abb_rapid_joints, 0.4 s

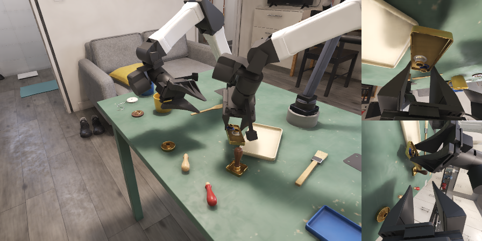R joints 6 30 90 76 24 -31, 356 -121 120, -20 90 -39, -32 31 90, 45. L joints 52 18 99 46 67 -71, 287 -35 55, -15 -45 -88, 82 -56 15, 45. Camera 713 426 450, -40 -76 -51, -87 49 -5
T_ROB_R: MoveAbsJ [6.1,29.5,89.9,76.1,23.6,-30.8], vmax, fine, tool0;
T_ROB_R: g_MoveTo 45.0;
T_ROB_L: MoveAbsJ [51.7,18.1,99.5,45.9,66.6,-71.1], vmax, fine, tool0;
T_ROB_L: g_MoveTo 44.6;

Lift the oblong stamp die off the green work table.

T_ROB_R: MoveAbsJ [17.2,29.9,88.4,75.7,23.7,-30.0], vmax, fine, tool0;
T_ROB_L: MoveAbsJ [53.7,7.2,109.5,50.8,66.6,-86.4], vmax, fine, tool0;
T_ROB_L: g_MoveTo 34.6;
